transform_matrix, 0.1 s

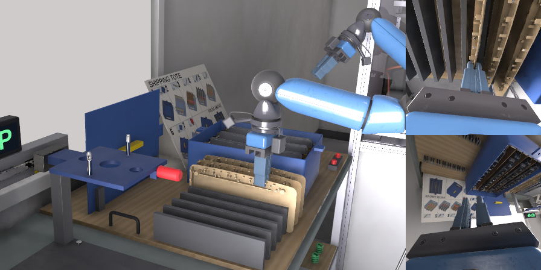R 538 -121 307, 41 52 -75, -79 61 0, 16. L 399 357 124, 0 -1 -100, 17 -99 1, 3. Base. Camera -178 1218 549, 64 -71 -30, -74 -67 3
right matrix: -0.453 -0.794 0.405 0.538 -0.596 0.607 0.525 -0.121 -0.663 -0.004 -0.749 0.307; gripper: 0.016
left matrix: 0.986 0.168 -0.001 0.399 0.168 -0.986 -0.006 0.357 -0.002 0.005 -1.000 0.124; gripper: 0.003
base: 0.000 0.000 0.000

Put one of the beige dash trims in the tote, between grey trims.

right matrix: -0.453 -0.794 0.405 0.537 -0.597 0.607 0.525 -0.121 -0.663 -0.004 -0.749 0.307
left matrix: 0.987 0.163 -0.001 0.398 0.163 -0.987 0.001 0.357 -0.001 -0.001 -1.000 0.128; gripper: 0.000
base: 0.000 0.000 0.001
